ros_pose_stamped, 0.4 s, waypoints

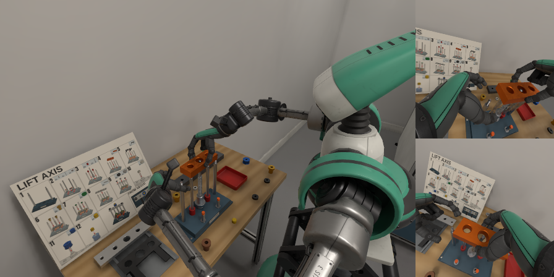R 481 103 1016, 6 31 -95, 98 -21 -1, 44, tips 15 17 124, 24 76 125, 6 77 125, -10 43 56, -22 42 51. L 506 208 987, -16 -80 -58, -98 20 -1, 72, tips 15 -3 125, 23 -90 125, 6 -90 125, -10 -40 66, -21 -39 60. Base. Camera 160 678 1498, 39 -77 -51, -89 -46 1
right_pose: {position: {x: 0.4807, y: 0.1027, z: 1.0162}, orientation: {x: -0.767, y: -0.621, z: -0.124, w: 0.104}}
right_gripper: {position: 0.0441}
right_thumb: {thumb_x: 0.0154, thumb_y: 0.0174, thumb_z: 0.1243}
right_index: {index_x: 0.0237, index_y: 0.0765, index_z: 0.1254}
right_middle: {middle_x: 0.0061, middle_y: 0.0765, middle_z: 0.1252}
right_ring: {ring_x: -0.0102, ring_y: 0.0428, ring_z: 0.0556}
right_little: {little_x: -0.0218, little_y: 0.0417, little_z: 0.0509}
left_pose: {position: {x: 0.5058, y: 0.2078, z: 0.9872}, orientation: {x: 0.560, y: -0.689, z: 0.295, w: 0.353}}
left_gripper: {position: 0.0717}
left_thumb: {thumb_x: 0.0148, thumb_y: -0.0033, thumb_z: 0.1247}
left_index: {index_x: 0.0233, index_y: -0.0900, index_z: 0.1252}
left_middle: {middle_x: 0.0061, middle_y: -0.0900, middle_z: 0.1253}
left_ring: {ring_x: -0.0095, ring_y: -0.0403, ring_z: 0.0665}
left_little: {little_x: -0.0209, little_y: -0.0387, little_z: 0.0597}
base: {forward: 0.0000, left: 0.0000, turn_left: 0.000}

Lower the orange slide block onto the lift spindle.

right_pose: {position: {x: 0.4804, y: 0.1019, z: 0.9736}, orientation: {x: -0.767, y: -0.621, z: -0.124, w: 0.104}}
right_gripper: {position: 0.0292}
right_thumb: {thumb_x: 0.0185, thumb_y: 0.0464, thumb_z: 0.1163}
right_index: {index_x: 0.0220, index_y: 0.0623, index_z: 0.1225}
right_middle: {middle_x: 0.0061, middle_y: 0.0624, middle_z: 0.1210}
right_ring: {ring_x: -0.0105, ring_y: 0.0423, ring_z: 0.0559}
right_little: {little_x: -0.0212, little_y: 0.0410, little_z: 0.0513}
left_pose: {position: {x: 0.4966, y: 0.1764, z: 0.9625}, orientation: {x: 0.558, y: -0.688, z: 0.297, w: 0.356}}
left_gripper: {position: 0.0716}
left_thumb: {thumb_x: 0.0149, thumb_y: -0.0040, thumb_z: 0.1249}
left_middle: {middle_x: 0.0061, middle_y: -0.0901, middle_z: 0.1254}
left_ring: {ring_x: -0.0095, ring_y: -0.0402, ring_z: 0.0664}
left_little: {little_x: -0.0214, little_y: -0.0388, little_z: 0.0598}
base: {forward: -0.0001, left: 0.0000, turn_left: 0.000}
